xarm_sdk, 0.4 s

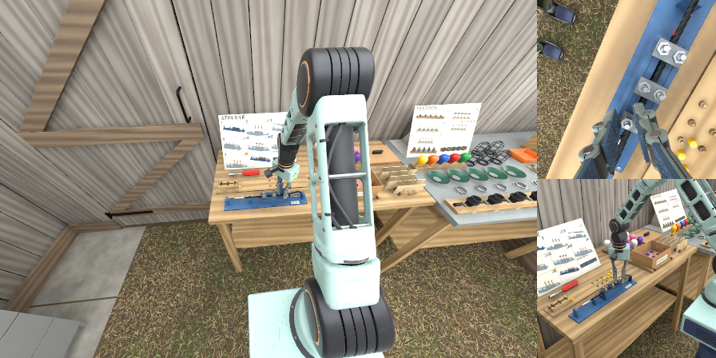R 511 -2 81, 1 0 -100, 77 63 0, 20. Base. Camera 0 126 725, 68 -8 -73, -12 -99 0
arm.set_servo_cartesian([511.4, -1.6, 81.2, 179.8, 0.3, 129.4])
arm.set_gripper_position(122)
base.move(0.0, 0.0, 0.0)

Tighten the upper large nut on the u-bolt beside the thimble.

arm.set_servo_cartesian([508.2, -8.9, 80.4, 179.7, 0.5, 178.6])
arm.set_gripper_position(109)
